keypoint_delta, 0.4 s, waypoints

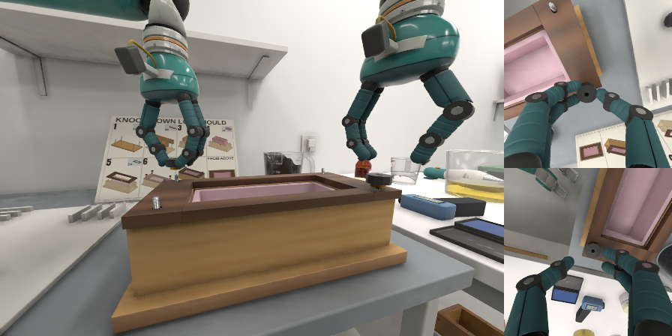R 188 10 229, 1 100 1, -56 -1 83, 40, tips 0 -29 146, 12 28 147, -12 28 147. L -128 24 276, 0 100 0, -99 0 17, 21, tips 0 20 145, 12 -18 146, -12 -19 146. Base. Head 7 9. Camera 174, 0 15 99, 100 0 0

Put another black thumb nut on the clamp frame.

R500500500503499496498499503t500499500i500500500m500500500 L500501500515501497485501502t500492497i500507498m500506498 B500500500 E499500
